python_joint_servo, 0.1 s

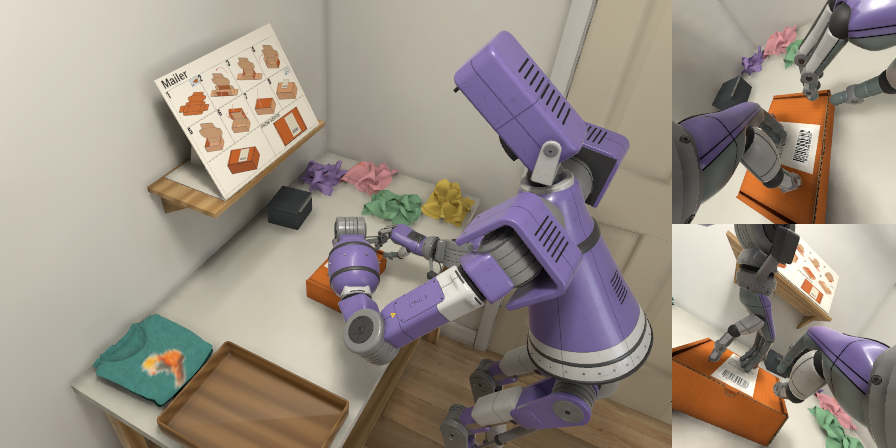R joints 28 14 -60 123 -55 -72 61, 422 26 908, 64 2 -77, 77 0 64, 16, tips 15 32 124, 21 62 125, 4 62 125, -12 63 122. L joints 63 40 -50 108 53 -72 4, 479 105 866, -8 9 -99, -69 71 13, 61, tips 15 -9 124, 21 -86 125, 4 -84 125, -12 -85 122. Torso joints 450. Base. Camera -99 953 1875, 46 -62 -64, -80 -60 1
right.servo_j([0.490, 0.236, -1.052, 2.141, -0.965, -1.264, 1.068])
right.gripper.move(0.016)
right.move_thumb(0.015, 0.032, 0.124)
right.move_index(0.021, 0.062, 0.125)
right.move_middle(0.004, 0.062, 0.125)
right.move_ring(-0.012, 0.063, 0.122)
left.servo_j([1.096, 0.696, -0.867, 1.876, 0.917, -1.259, 0.077])
left.gripper.move(0.061)
left.move_thumb(0.015, -0.009, 0.124)
left.move_index(0.021, -0.086, 0.125)
left.move_middle(0.004, -0.084, 0.125)
left.move_ring(-0.012, -0.085, 0.122)
torso.move(0.450)
base.move(0.000, 0.000, 0.000)

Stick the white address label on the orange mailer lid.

right.servo_j([0.513, 0.222, -0.979, 2.211, -0.782, -1.351, 0.924])
right.gripper.move(0.015)
right.move_index(0.021, 0.062, 0.126)
left.servo_j([1.097, 0.693, -0.872, 1.864, 0.921, -1.264, 0.073])
left.gripper.move(0.063)
left.move_middle(0.004, -0.087, 0.126)
